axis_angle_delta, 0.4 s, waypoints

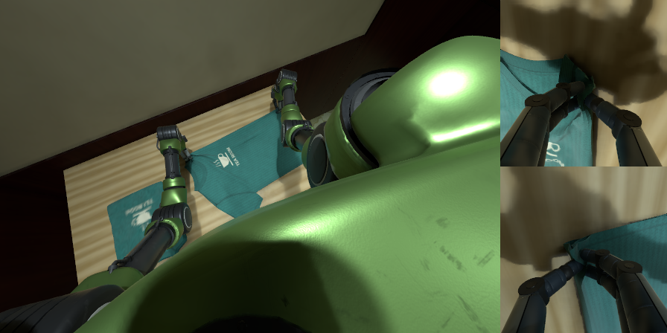R 579 -536 42, -25 2 -97, -97 7 25, 0, tips 0 -8 144, 12 4 146, -12 5 146. L 580 56 42, -25 2 -97, 96 -7 -25, 0, tips 0 4 146, 12 -7 148, -12 -9 147. Base. Camera 83 -31 865, 31 -19 -93, -52 -85 0

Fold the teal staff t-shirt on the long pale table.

right position: 1.5 0.0 -0.7; rotation: 0.10 0.99 -0.01 1.5; thumb: 0.0 2.6 -1.6; index: 0.0 -2.0 -1.2; middle: 0.0 -2.1 -1.2
left position: 1.6 0.0 -0.7; rotation: -0.11 0.99 0.01 1.1; thumb: 0.0 -3.0 -2.0; index: 0.0 2.6 -1.4; middle: 0.0 2.5 -1.3
base: 0.0 0.0 0.0
